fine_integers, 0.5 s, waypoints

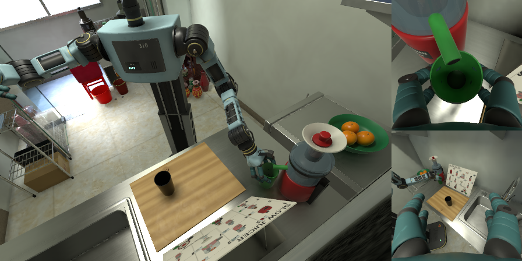R 527 -273 556, 17 88 -45, 97 -23 -10, 112, tips 19 -66 131, 19 66 131, -19 66 131, -19 -66 131. L 401 537 83, 30 58 -76, 88 -47 0, 56, tips 19 36 131, 19 -37 131, -19 -37 131, -19 35 131. Base. Camera 828 372 825, -66 -18 -73, -13 98 -12
52659,-27292,55577,-17675,-13057,-9927,11170,1857,-6585,13116,1857,6572,13121,-1857,6572,13120,-1857,-6570,13121,40056,53709,8257,-22693,-13656,-8385,5602,1904,3558,13078,1857,-3665,13117,-1857,-3717,13113,-1857,3538,13104,0,0,0

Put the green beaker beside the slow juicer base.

52631,-27333,55579,-17680,-13063,-9924,11170,1857,-6583,13117,1857,6567,13123,-1857,6567,13123,-1857,-6567,13123,40030,53908,7839,-22687,-13658,-8401,5349,1902,3663,13080,1857,-3774,13117,-1857,-3822,13112,-1857,3641,13102,5,-6,-3
